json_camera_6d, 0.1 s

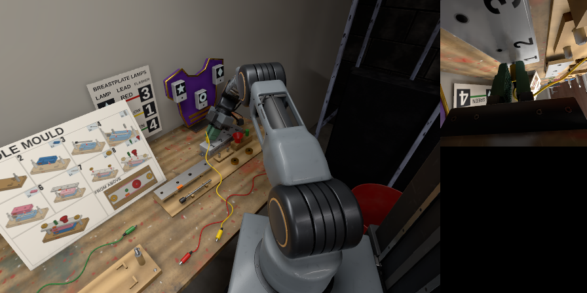R -36 -42 939, -45 86 25, 59 50 -64, 11. Base. Camera 618, -2 -77 -63
{"arm": {"position": [-0.036, -0.042, 0.939], "rotation": [0.671, 0.139, 0.728, 0.588, 0.498, -0.637], "gripper": 0.011}, "base": [0.000, 0.000, 0.000]}

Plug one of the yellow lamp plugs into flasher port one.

{"arm": {"position": [-0.038, -0.034, 0.944], "rotation": [0.674, 0.135, 0.726, 0.588, 0.497, -0.638], "gripper": 0.000}, "base": [0.000, 0.000, 0.000]}
